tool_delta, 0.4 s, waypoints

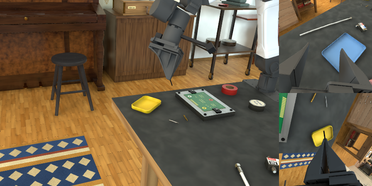R 109 306 785, -35 84 -41, -39 -53 -75, 2. L 442 286 235, -81 45 36, 47 15 87, 75. Camera 407, 2 42 91, 100 -6 0

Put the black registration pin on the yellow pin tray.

R453518543495516545498 L500500500
